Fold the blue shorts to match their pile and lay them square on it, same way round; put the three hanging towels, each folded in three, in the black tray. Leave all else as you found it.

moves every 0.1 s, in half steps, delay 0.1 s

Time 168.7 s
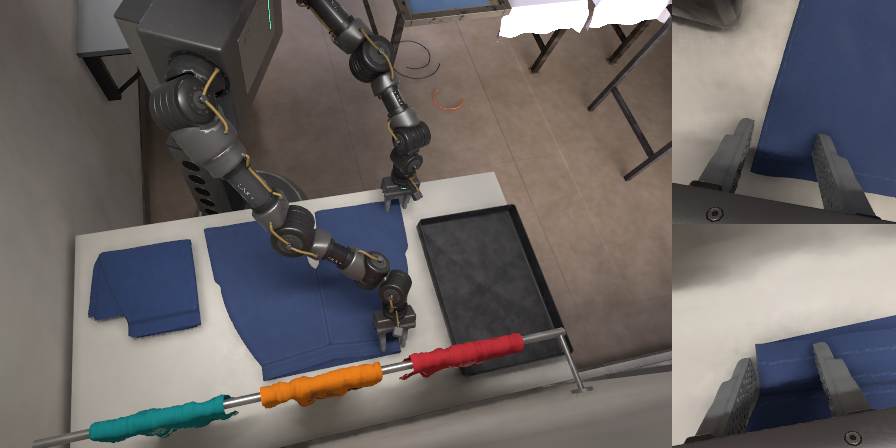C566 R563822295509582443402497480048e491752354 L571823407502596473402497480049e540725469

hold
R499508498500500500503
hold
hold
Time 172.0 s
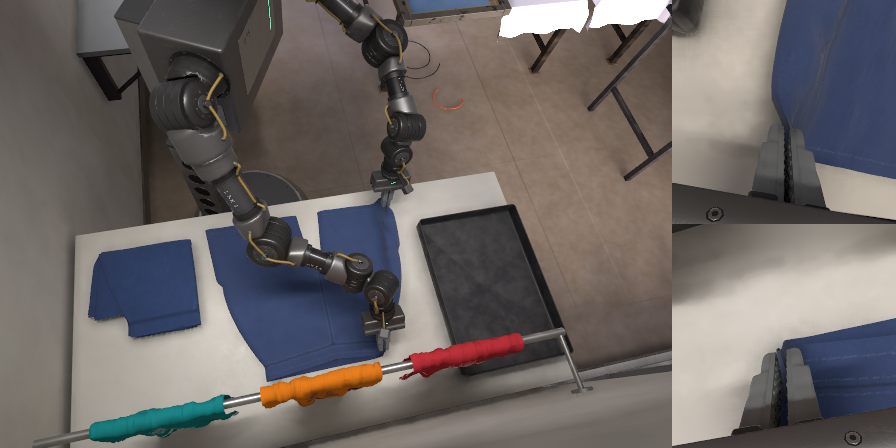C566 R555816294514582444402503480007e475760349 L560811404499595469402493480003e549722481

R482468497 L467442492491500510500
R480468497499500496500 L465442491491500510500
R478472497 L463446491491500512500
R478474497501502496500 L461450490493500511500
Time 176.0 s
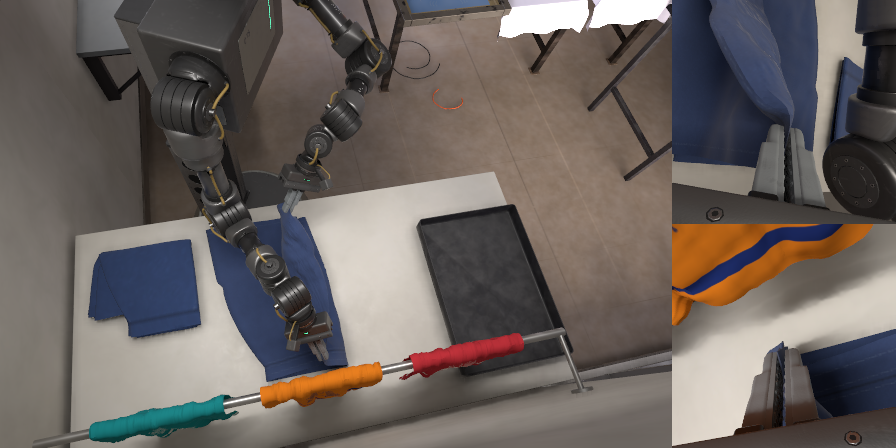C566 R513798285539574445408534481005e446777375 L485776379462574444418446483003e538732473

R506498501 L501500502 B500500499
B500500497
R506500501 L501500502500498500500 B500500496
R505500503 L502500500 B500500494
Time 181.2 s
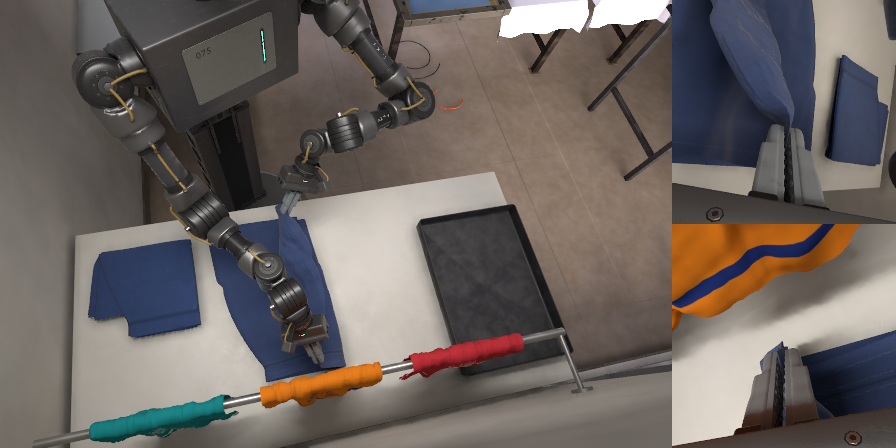C566 R510797283537574444407534483005e434761368 L484776378461574445418445485003e567736443

R526500512 L512500507500496500500 B500500491
R525498510500496500500 L510500506500496500500 B500500492
R522500509 L510500506500496500500 B500500494
R521498510500496500500 L508500507500496500500 B500500495
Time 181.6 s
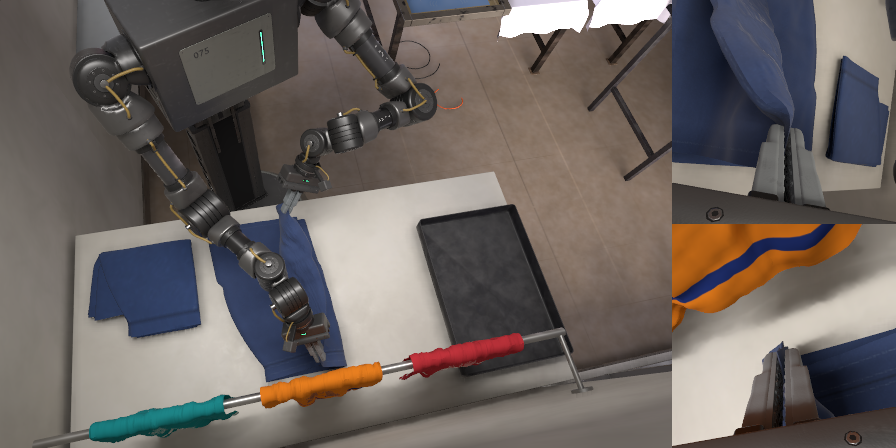C566 R511797284538574445408534482005e434759368 L484776379462574445418446484003e568736441

R518500509 L507498505 B500500496
R513500507500498500500 L505500504500498500500
R509500504 L505500502
R509498504 L504500503
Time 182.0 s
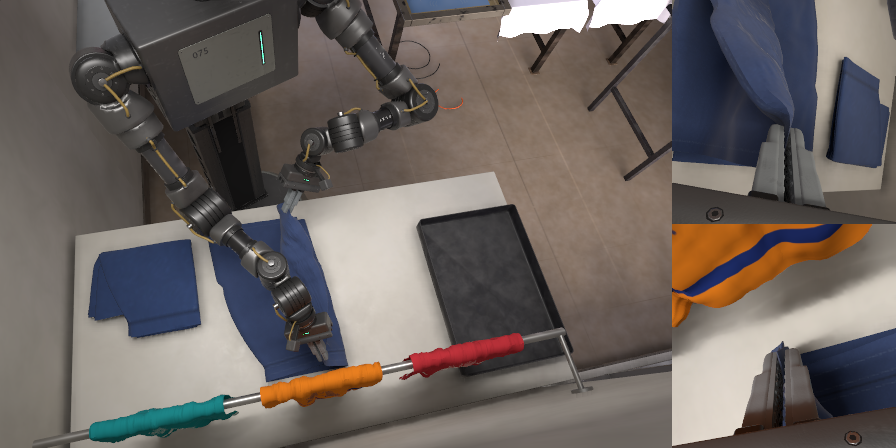C566 R513797285539574445408534481005e435758368 L485776379462574444418446484003e569736441

R509498504500498500500 L504498503501498502500
hold
R500500500
hold
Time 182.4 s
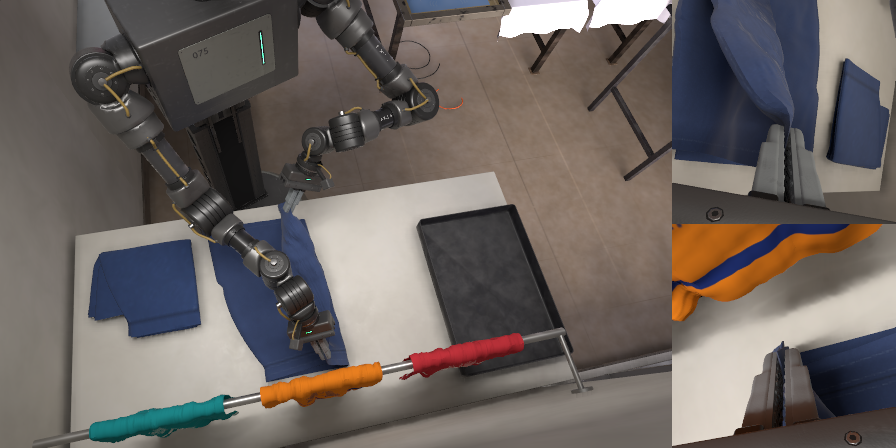C566 R514797286539574445408534480005e436758368 L486776380462574444418445482003e570736442

hold
hold
R493502499501500497500 L489508501502500499500
R487506497 L479516502504502498500
R480510497502500495500 L469524500505504497500
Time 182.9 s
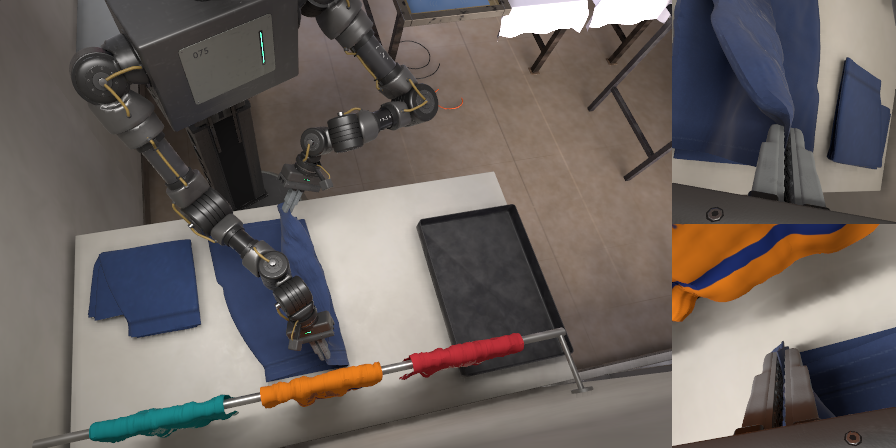C566 R513798285539574446408535481005e436758368 L484778380463575445418446482003e569736441

R475510495502500495500 L462528500505504497500
R472512494502500495500 L458532501507504496500
R471512492504500494500 L454536501507504496500
R470514493504500494500 L451538501507504496500
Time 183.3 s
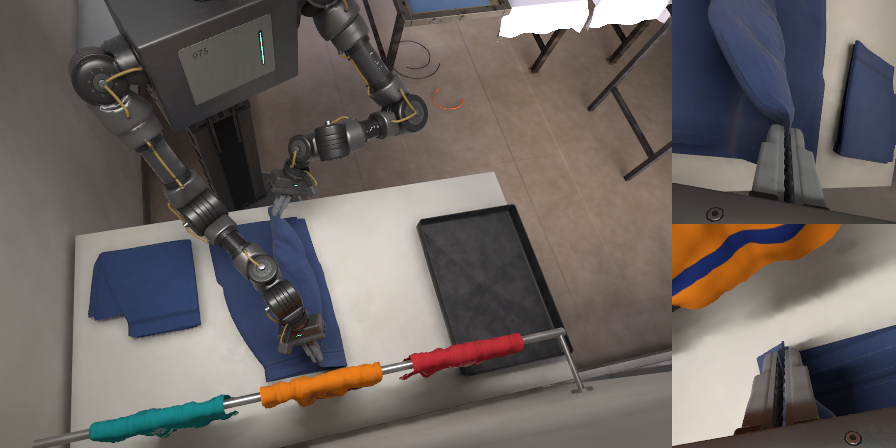C566 R508800284542574447410538481005e433760370 L476784380463578450416449482003e562740436

R468514494503500492500 L449538501509506495500
R468516494503500492500 L449538501508506494500
R468516494504500494500 L452538502508504494500
R472514494502500495500 L454536501507504496500
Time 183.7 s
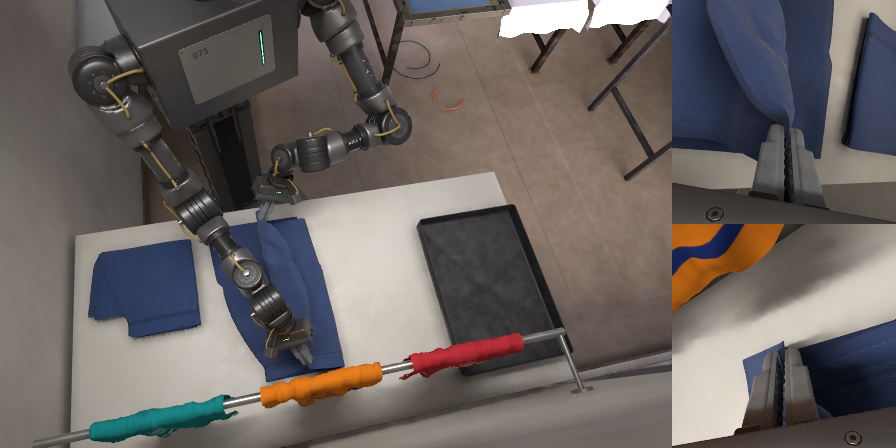C566 R502803283546573449412543482005e429763372 L466792380464582456413453483003e552744429

R476514497502500495500 L458534501508504498500
R480514497502500495500 L460532500507504496500
R479514495503500496500 L462530500507502496500
R479516495504498495500 L460532500507502496500
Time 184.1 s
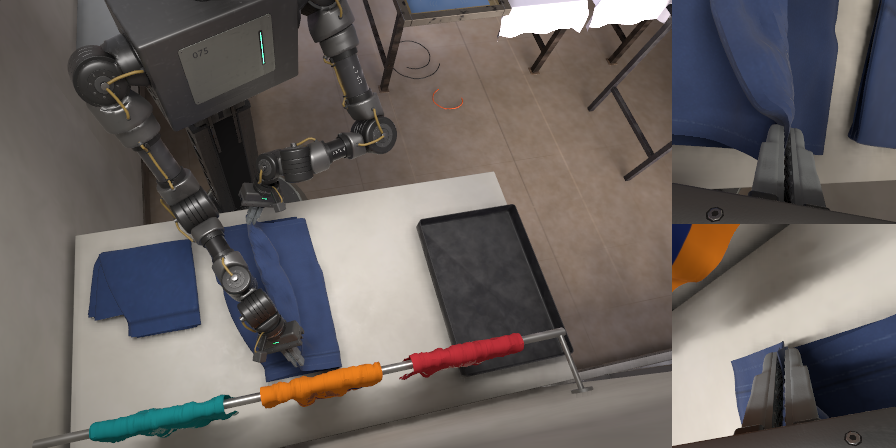C566 R497807282548572450413546483005e426765373 L457799380465585461412456482003e543748425

R479516495504498495500 L460534500507504496500e458506479
R480516497503498496500 L462534500509504495500e457504477
R480516497503500496500 L462532500509502495500e454506481
R480516497503500496500 L462532500507502496500
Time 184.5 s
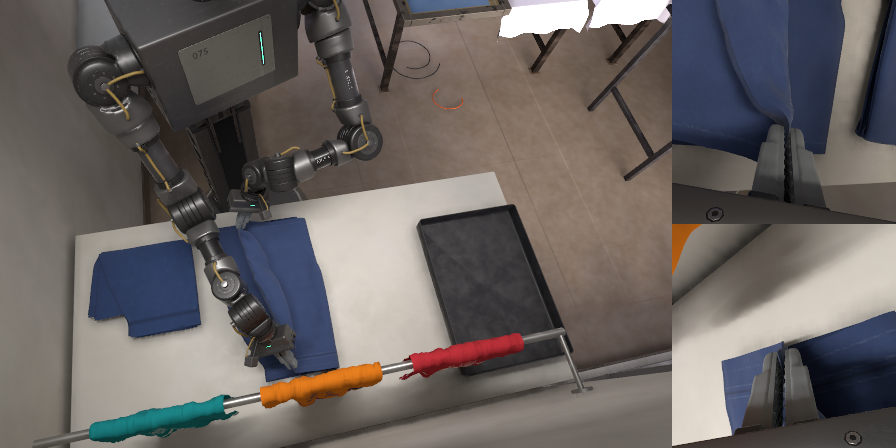C566 R492810281551572452414549483005e424766373 L448807380467589467410460482003e533750421

R480516497503498496500 L462532500507504496500
R482514496503498496500 L464530500507504496500
R485512497503500496500 L468526499507502496500
R487512497503500496500 L470524499506502499500
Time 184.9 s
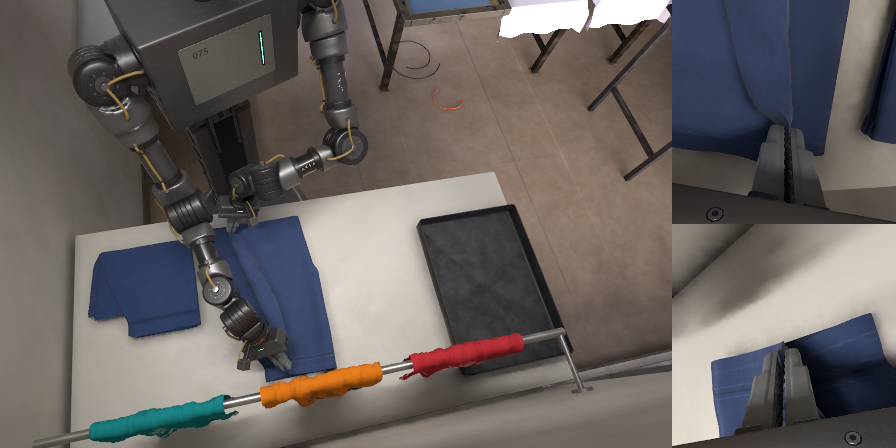C566 R488813280553572454416551483005e422766373 L441813379469591472409464482003e524751418

R490510498 L474520502506502499500
R492506497501498497500 L481516503
R495504498 L487510502
R496502497 L492506502502500499500
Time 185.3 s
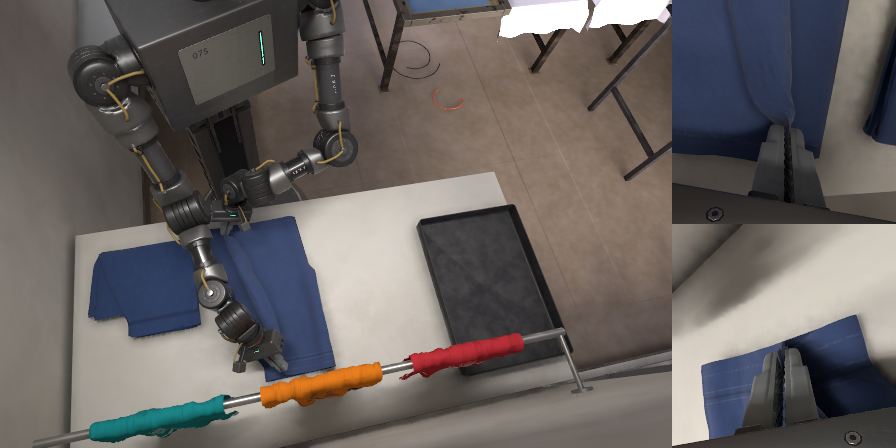C566 R486815280554571456417553483005e421767372 L436818379470592476408465481003e517752417

hold
hold
hold
R497496499499502498511 L496498502501502502510
R494490496500502500526 L494496501499502503523
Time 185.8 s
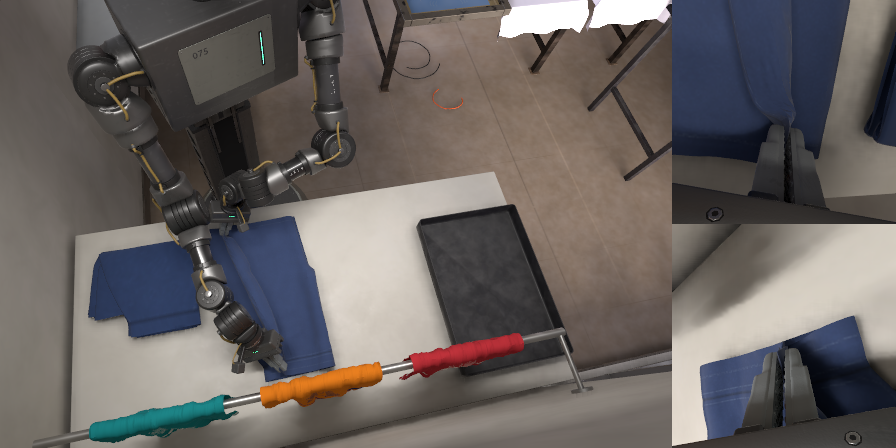C566 R486816280554571456417553483005e421767372 L435818379471593476408466481003e516752417

R489486497 L491496500499500503500
R487484496500500500533 L490496498499498503530
R483484498 L489496497498500505500
R482482496500500500519 L490496498498500505514
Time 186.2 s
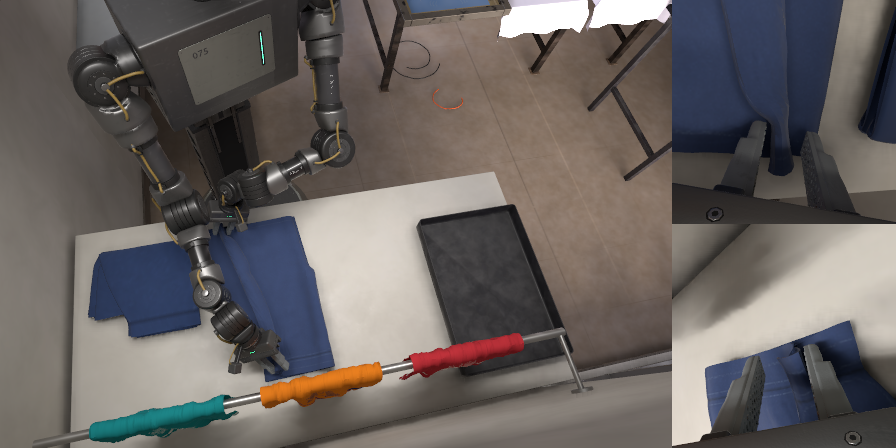C566 R484813279554571455417553484041e420767372 L434818379469592476408464481038e515753417

R480482497500500500500 L493496499498500505500
R479482498 L493494499498500505513
R472482499 L495494498496500506500
R467480497501500502500 L495494498496498506504
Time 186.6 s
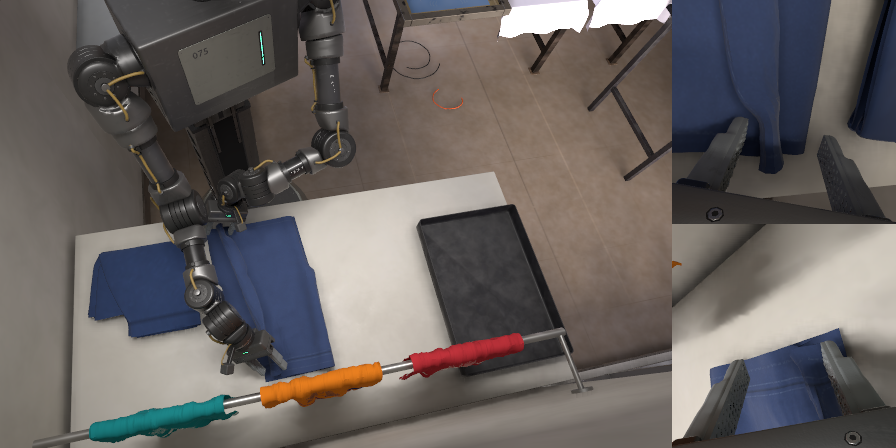C566 R480809278554571455417553483060e419768373 L432817379466590475410461482065e516753418

R461478498501498506500 L498488501497498508500e517498502
R456476498501498506500 L501480502496500509504
R452476498502498508500 L504474500497500511500
R450478499502498508500 L503466501495498512503
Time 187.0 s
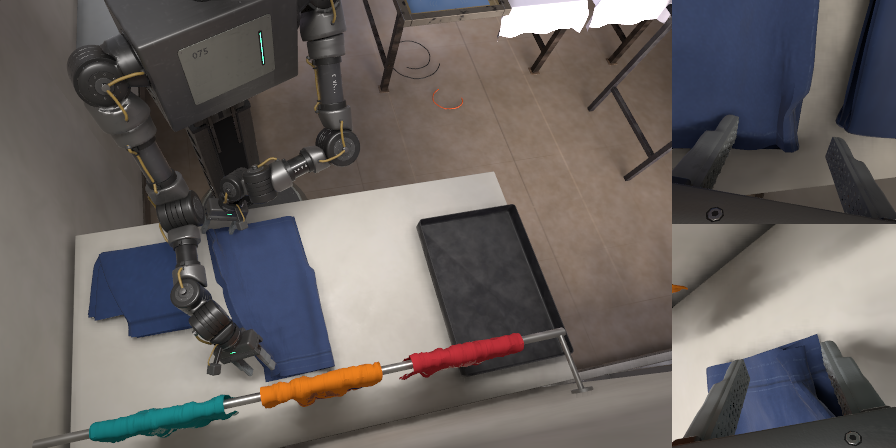C566 R472805278552573456415551483060e417768373 L431814379461588472412455482073e519753419

R450478499502498508500 L504464500495498512500
R454482499502498508500 L503464501495498512504
R465486498501498506500 L504470500497498511500
R476490497502500504500 L503478501497500508500
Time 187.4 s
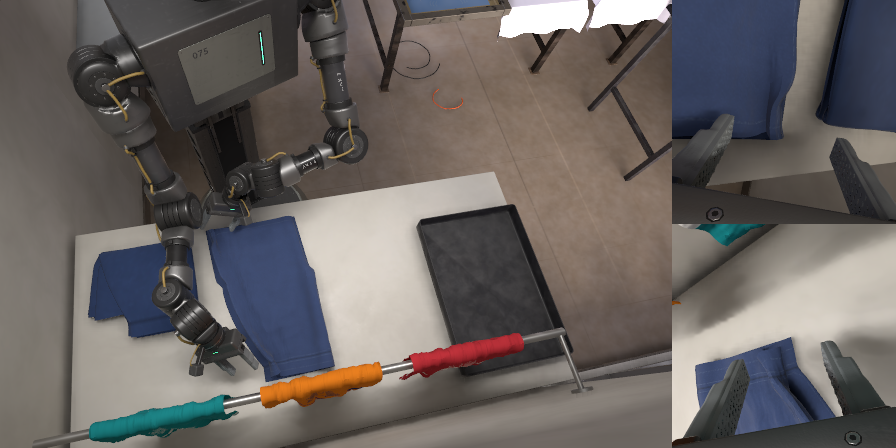C566 R461800277549576458413546482060e415768372 L432807379454583468417447483080e525753421

R488494499502500504500 L503490501
L500496500
R498500501
hold
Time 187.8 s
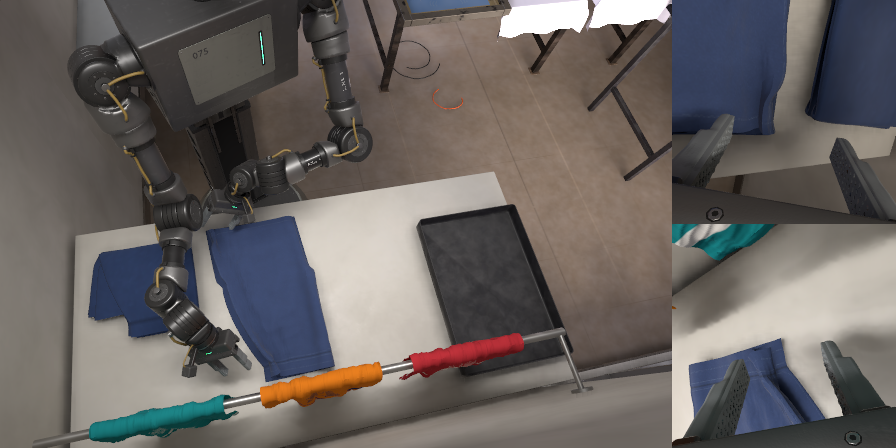C566 R458799277547578458412544482060e416768371 L433804379451581467419444484080e527754422

L500498500
R501490502e497488499 L500488500e502486499
R501474502e497472499 L500472500e502470499
R500458500e499458498 L498458501e502458499
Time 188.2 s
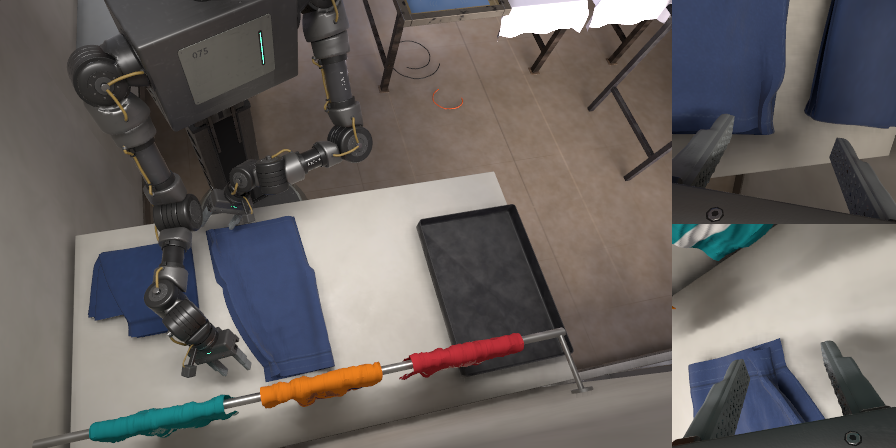C566 R458798277547578459412544482060e416767371 L432803379451581468419444483080e527753422

R500452500e502454499 L499454503e502456499
R500452500e502454499 L500454500e502456499
R500464500e498460501 L500464500e501462502
R500482500e496478502 L500482500e501478502
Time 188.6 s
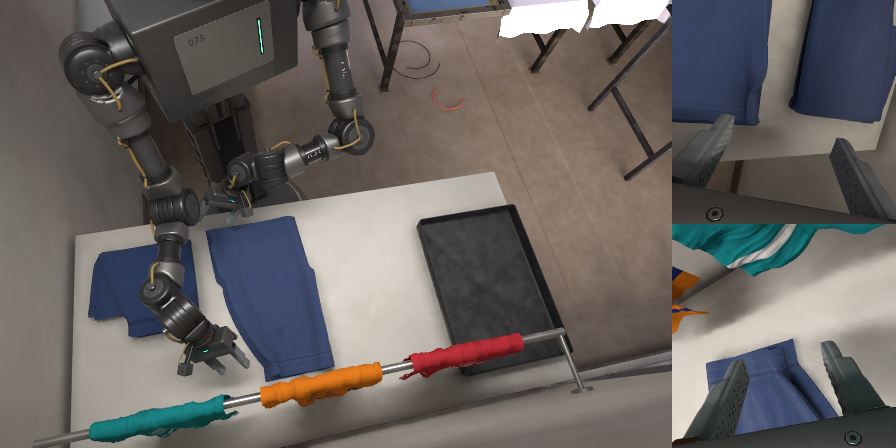C566 R458789277547578458412544482060e416758371 L432794379451581467419444484080e527743422

Re498494501
hold
hold
hold
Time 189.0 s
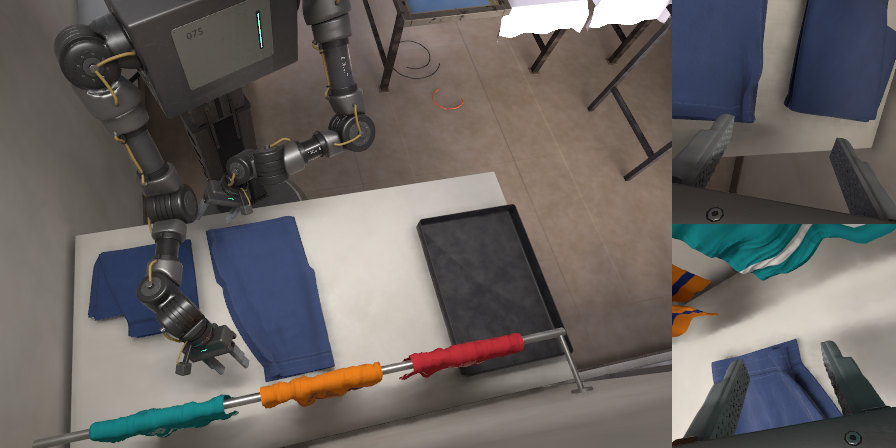C566 R458787277547578458412544482060e415755371 L432792379451581468419444483080e527741422

R499498507496496505500 L508498498
R498498514491494509500 L515498499497502499497
R497500520489492513500 L523498497496504497500
R498498521486492516500 L527498495497504495500
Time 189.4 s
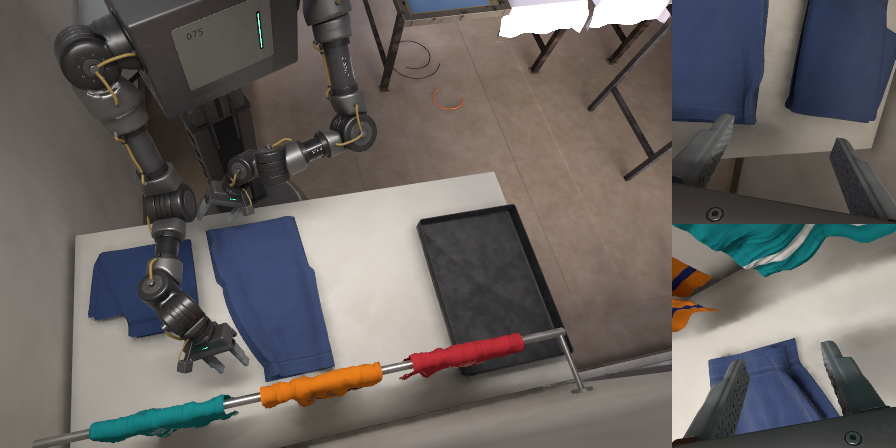C566 R458787279545578457411540479060e414756372 L434791378451581467418444484080e528740422

R497500524483490520500 L529496496497504495500
R498500526481488521500 L531496495497506495500
R497498529481488523500 L535496493497506495500
R498498530481488523500 L537496492497506495500
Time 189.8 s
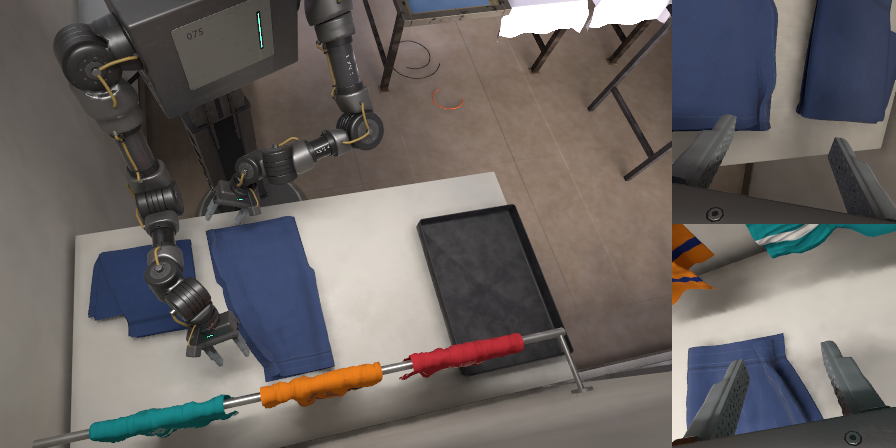C566 R457786283538579451408525469060e404760376 L440791377453582467416447489077e533738422

R498500535479486524500 L538496494497506495497
R498500535477484525500 L540496495496506493500
R499500537477484525500 L542496494496506493500e529478496
R499500537480484526500 L539496493496508493500
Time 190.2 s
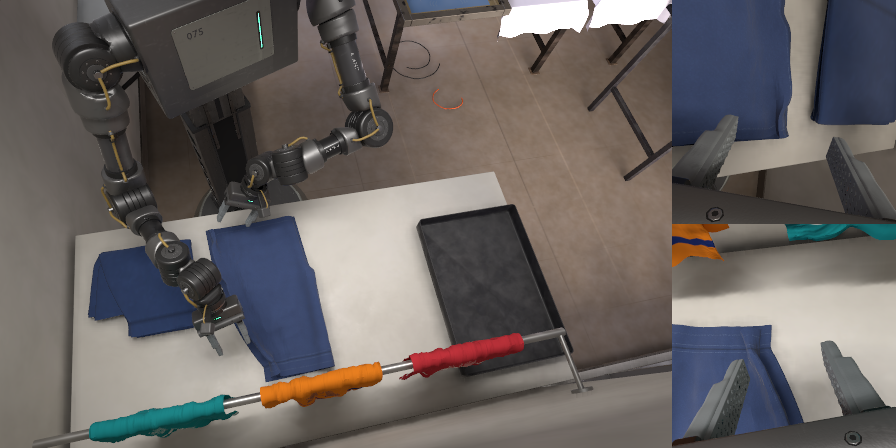C566 R456786290529576442409502458060e385759374 L448790376455583467413451493074e538735422

R500500538480482526500 L540498491496508493500
R500500538480482526500 L539498493496508493497
R498502539481482525500 L538498494497506495500
R498502539483484524500 L535498493497506495500
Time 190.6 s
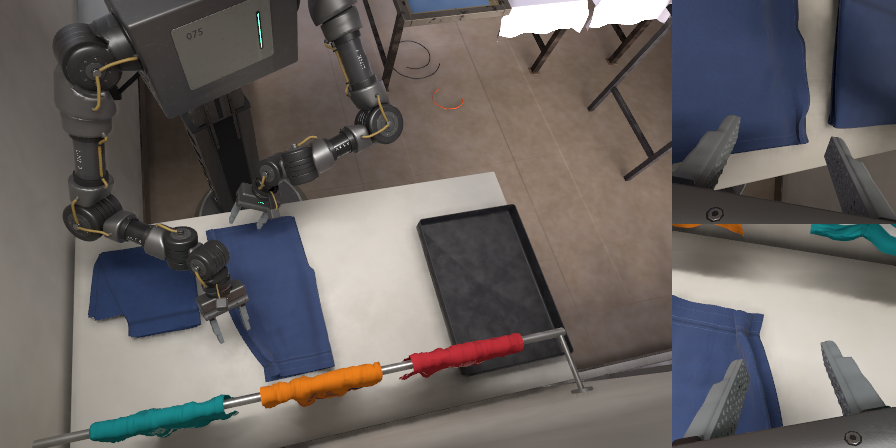C566 R456786298522571433417478449060e370749359 L456789374458584467411455500071e544731422

R496502540485484523500 L532498492497506495500
R496502536487484523500e540434421 L530498493496506493500
R496504536490484523500 L529500494496506493500
R499502537493484522500 L526500493497506495497
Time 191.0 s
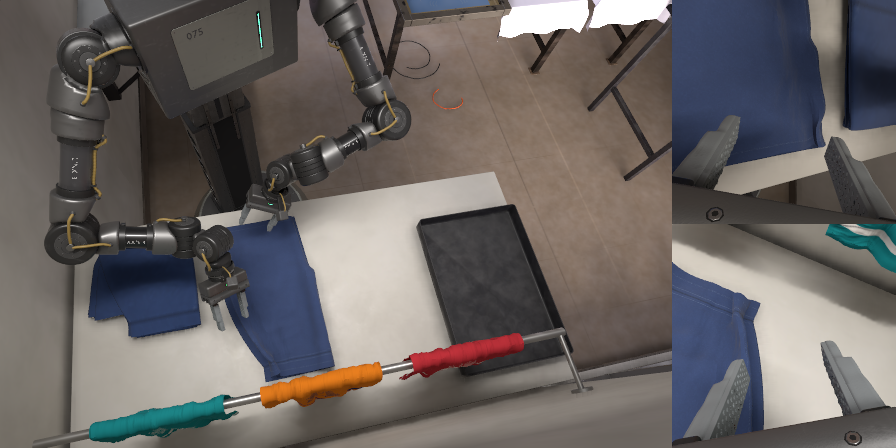C566 R455786305519566428429458444060e373733339 L463789373460585467409459505071e548728422

R497502533495482521500 L528500493497506495500
R498504535499482521500 L528500493496508493500
R496508536503482519500 L526502493496508493500
R494510537507480519500 L526502493496508493500
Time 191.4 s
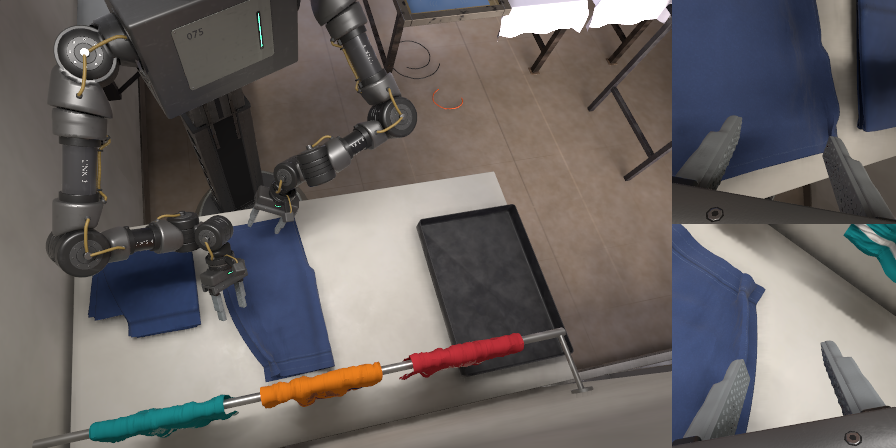C566 R454787312518566427444446438060e383722329 L469789371462586467408463510068e551726423

R495514539512478519500 L528502493498508492500
R495516539515478520500 L528502493498508492500
R495518534516478519500 L525502492498508492497
R496518531515478517500 L521502493497508495500e509484495
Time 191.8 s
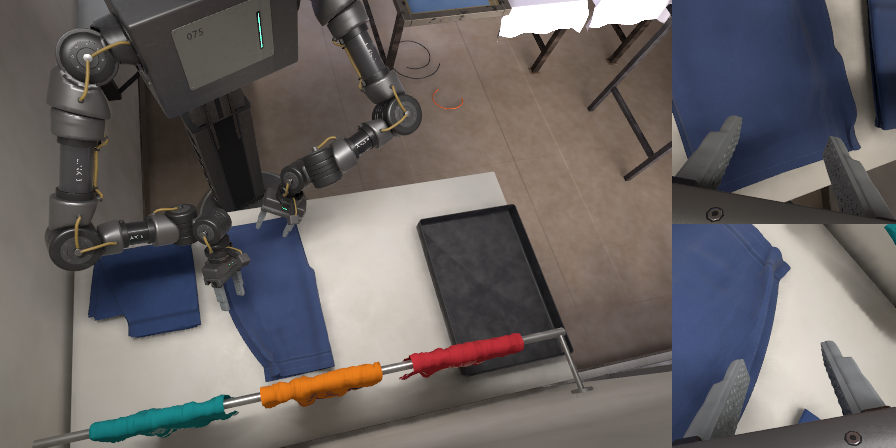C566 R453789320518574435462445426060e374732338 L475789370465588468407469517068e554724422

R492518529515478517500 L521502494497508495500
R492518529518478518500 L525502492498508492500
R490522528521480519500 L525504492499508494500
R490524528521480519500 L523504493499508494500
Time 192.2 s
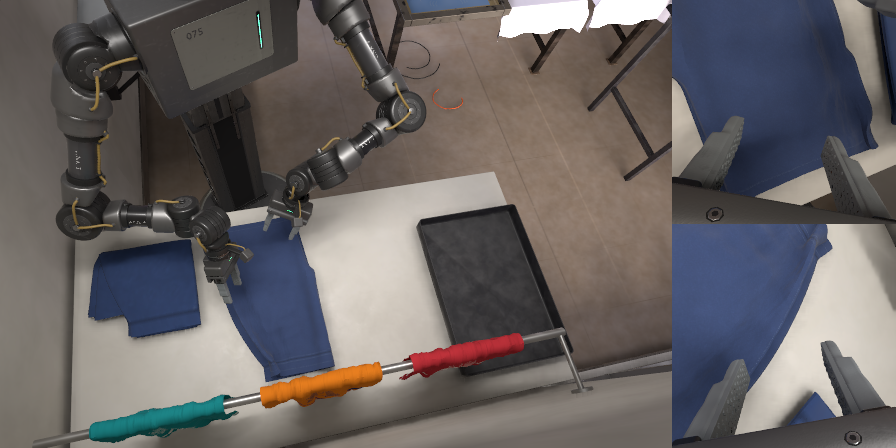C566 R451793326518584449482451414060e367752366 L480790368467589468406473522065e556721422

R491524527520480517500 L521504494499508494500
R491524527520480517500 L520502494499508494497
R492522524519482515500 L519502493497506495500
R494520523519484515500 L517502494497506495500
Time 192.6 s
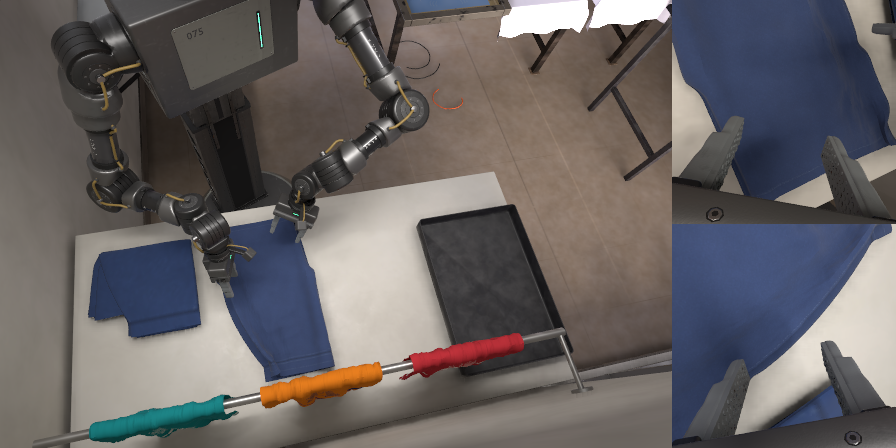C566 R449799333513593465501465407060e376762387 L484791367469590469407478528063e557719421

R495518521518486513500 L515502494499506494500
R496516518515486512500e523504506 L513502495500504496500
R497512515512490510500 L510502497498502496500
R497508513508492507500 L508502498499502498497
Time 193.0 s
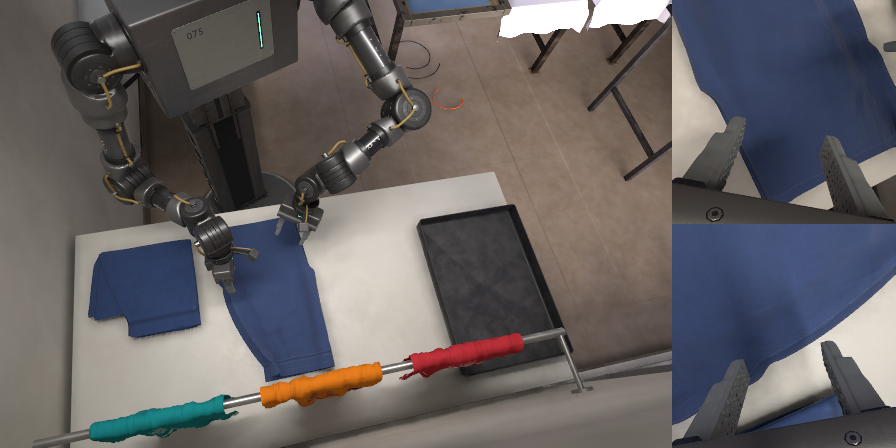C566 R448803337507597478515478404060e383764392 L487791366471591470407482532062e558717421

R497504508505494504500 L505500497499502498500
R497502504
hold
hold
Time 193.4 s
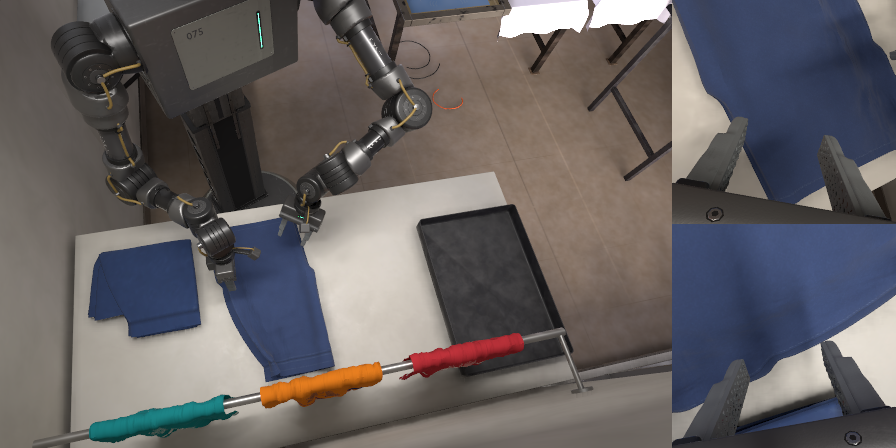C566 R447804339504598483520482404060e384764392 L489791365472591469407483534059e558717421

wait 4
L499498494497502499500
L497494481494506496500e492506497
L494490467487510493500e485514497
L491486455484514490500e479520495
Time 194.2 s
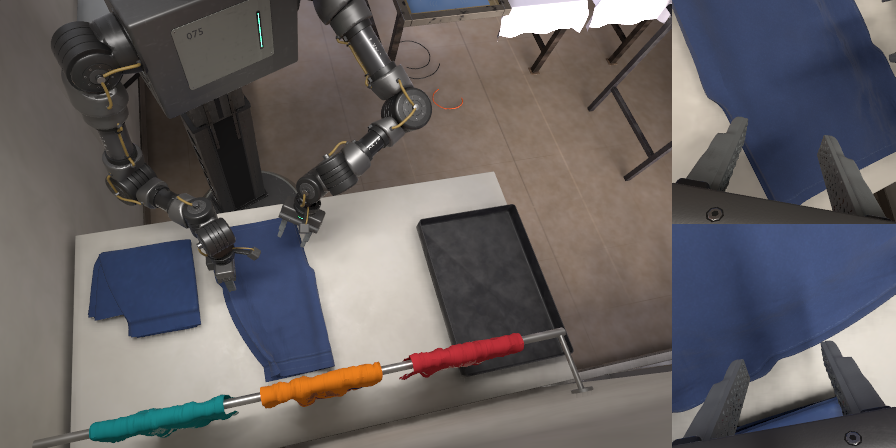C566 R447804339504598482520482404060e384764392 L489791363473591468408485536059e558717421

L490482445479518486500e472524494
L492480437477520482500e467530497
L496478435476520479500e463534499
L503478436478520475500e459538499
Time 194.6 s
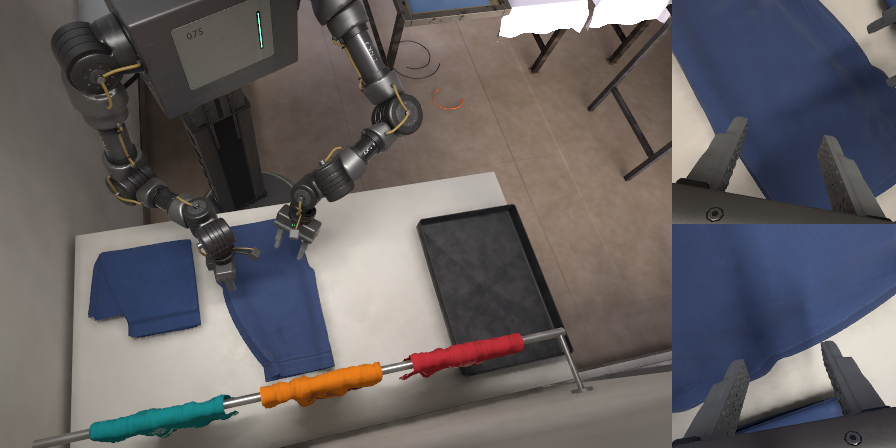C566 R447804339504598482520482404060e384764392 L487787352476588459412499548059e552722420

L509482439481520472500e453540500
L516488444484520470500e450542503
L522494455490522467500e446542505
L528502467496522466500e443542507
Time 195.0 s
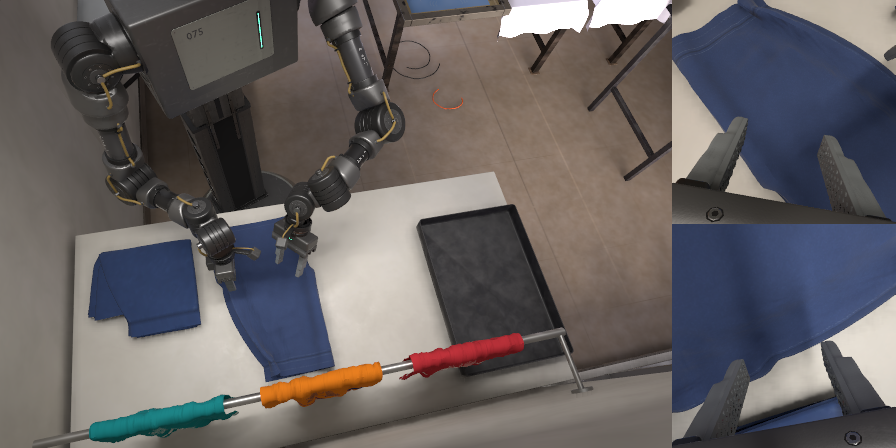C566 R447804339504598482520482404060e384764392 L488784339486585450423522559059e543730419

L531514482503522467500e442542510
L531524495510524468500e443538511
L531534509516526469500e444536513
L526540520520526474500e446532514
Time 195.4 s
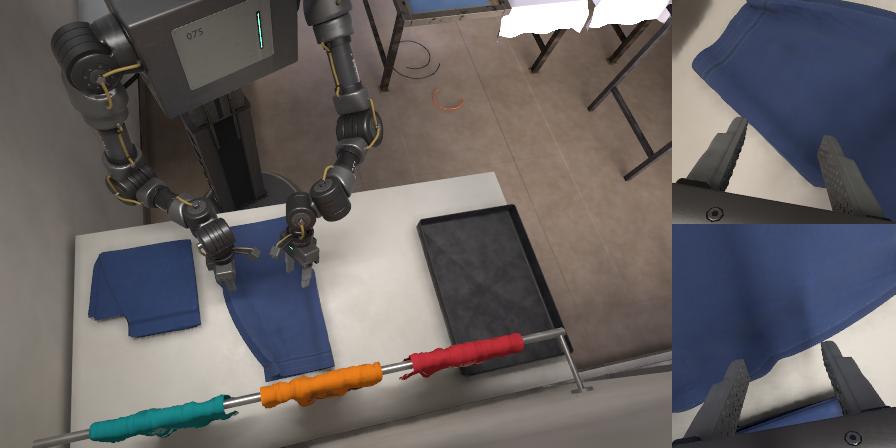C566 R447804339504598482520482404060e384764392 L495786334498588453441537572059e531738421

L520544530523526479500e449530515
L515544537524526485500e455526514
L510544542524526490500e460522514
L505540540522524491500e465518511
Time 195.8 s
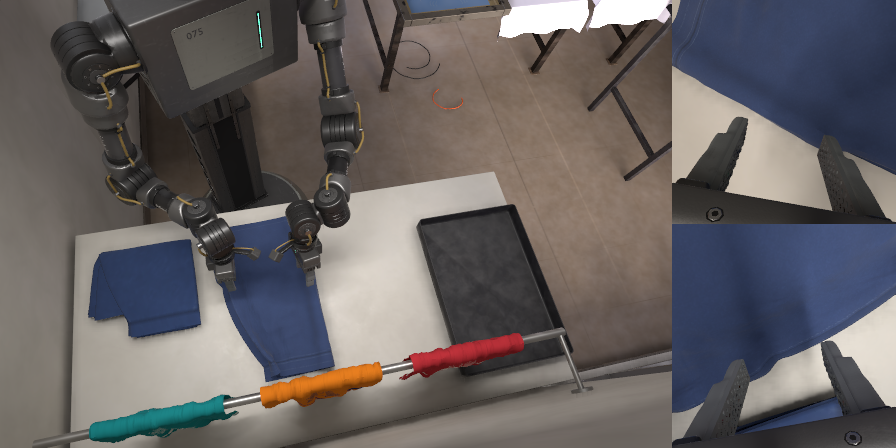C566 R447804339504598483520482404060e384764392 L499795340504594467462532587059e520745424

L500534536520522494500e469514509
L498528530514516497500e477510507
L498518521511512499500e485506506
L499510512506506499500
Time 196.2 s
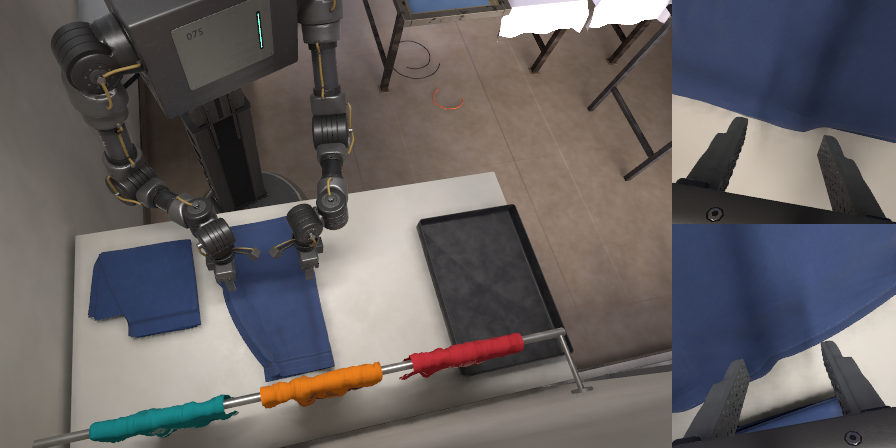C566 R447804339504598482520482404060e384764392 L500803348503598480478520595059e514748426

L500502504
hold
L500500500
hold
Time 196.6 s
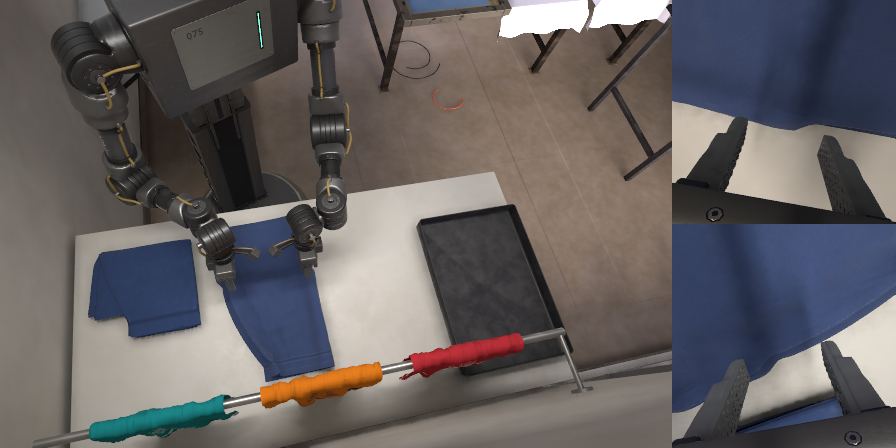C566 R447804339504598482520482404060e384764392 L499804349503598483481517597059e512748426

R503500501 L503500501
B500500498
R504500500 L504500503 B500500495
R507500501500498500500 L506500503500498500500 B500500491
R509500500 L509500504 B500500488
